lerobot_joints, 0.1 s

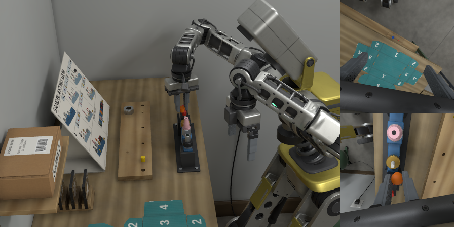R joints 113 68 -96 127 -74 97 -33, 333 -257 150, 0 0 -100, 100 4 0, 20. L joints 147 52 -107 96 128 -115 47, 350 270 355, 0 0 -100, 0 100 0, 110. Torso joints 375. Camera 891 1368 1244, -25 -80 -55, -95 32 -3
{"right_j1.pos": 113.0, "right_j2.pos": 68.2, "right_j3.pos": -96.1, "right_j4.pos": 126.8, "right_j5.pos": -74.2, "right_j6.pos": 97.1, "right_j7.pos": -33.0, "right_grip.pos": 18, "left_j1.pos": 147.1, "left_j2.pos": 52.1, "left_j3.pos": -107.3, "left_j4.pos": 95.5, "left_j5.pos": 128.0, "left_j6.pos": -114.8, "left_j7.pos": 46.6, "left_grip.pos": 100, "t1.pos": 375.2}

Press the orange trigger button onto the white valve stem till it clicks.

{"right_j1.pos": 115.2, "right_j2.pos": 66.0, "right_j3.pos": -97.5, "right_j4.pos": 127.9, "right_j5.pos": -72.2, "right_j6.pos": 95.8, "right_j7.pos": -33.5, "right_grip.pos": 8, "left_j1.pos": 147.1, "left_j2.pos": 52.0, "left_j3.pos": -107.3, "left_j4.pos": 95.4, "left_j5.pos": 128.0, "left_j6.pos": -114.9, "left_j7.pos": 46.6, "left_grip.pos": 100, "t1.pos": 374.7}
